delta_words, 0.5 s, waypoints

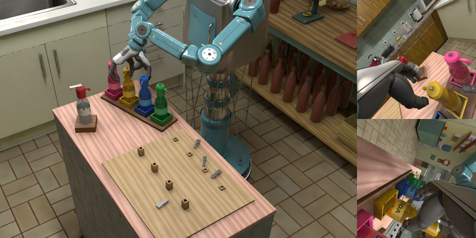R -191 1106 1619, -48 42 -77, 85 0 -53, 67, tips 15 5 124, 21 88 125, 4 87 125. L -231 1031 1540, 0 100 0, 90 0 44, 51, tips 15 -14 125, 24 -80 125, 6 -80 125. Base. Camera 2098, 0 63 77, 100 0 0

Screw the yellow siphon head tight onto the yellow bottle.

R left 19 down 19 near 36 tipaway 0 close 13t500505500i500490500m500492500 L right 0 open 1t500500500i500500501m500500500 B500500500
